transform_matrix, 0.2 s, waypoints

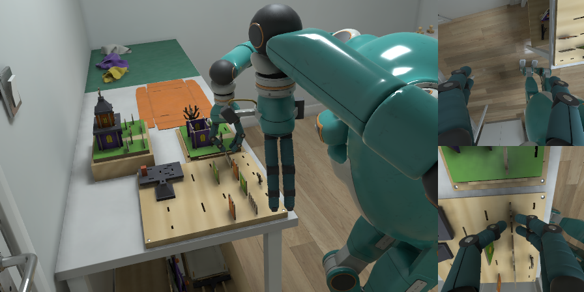R 418 -190 56, 0 0 -100, -97 -24 0, 14, tips 0 -16 146, 12 15 147, -12 15 147. L 329 308 272, 0 0 -100, 0 -100 0, 126, tips 0 75 145, 12 -74 147, -12 -74 147. Base. Camera 392 857 631, 4 -88 -48, -100 -1 -7
right matrix: 0.239 -0.971 0.004 0.418 -0.971 -0.239 0.001 -0.190 0.000 -0.004 -1.000 0.056; gripper: 0.014; thumb: 0.000 -0.016 0.146; index: 0.012 0.015 0.147; middle: -0.012 0.015 0.147
left matrix: 1.000 0.000 0.002 0.329 0.000 -1.000 -0.002 0.308 0.002 0.002 -1.000 0.272; gripper: 0.126; thumb: 0.000 0.075 0.145; index: 0.012 -0.074 0.147; middle: -0.012 -0.074 0.147
base: 0.000 0.000 0.000

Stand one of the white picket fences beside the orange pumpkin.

right matrix: 0.239 -0.971 0.004 0.418 -0.971 -0.239 0.002 -0.189 -0.001 -0.004 -1.000 0.046; gripper: 0.013; index: 0.012 0.014 0.147; middle: -0.012 0.016 0.147
